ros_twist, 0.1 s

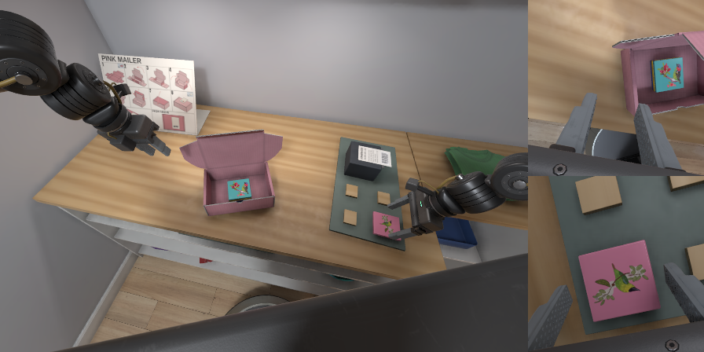R 322 -448 64, 17 33 -93, 88 -47 -1, 93. L 549 197 251, 20 -25 -95, -35 -92 17, 39. Head -10 53. Camera 123 -13 647, 59 -10 -80, -17 -98 0

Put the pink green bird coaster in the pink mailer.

right_twist: {linear: {x: 0.001, y: -0.001, z: -0.093}, angular: {x: 0.00, y: 0.00, z: 0.04}}
right_gripper: {position: 0.093}
left_twist: {linear: {x: 0.000, y: 0.000, z: 0.000}, angular: {x: 0.00, y: 0.00, z: 0.00}}
left_gripper: {position: 0.039}
head: {pan: 0.00, tilt: 0.00}
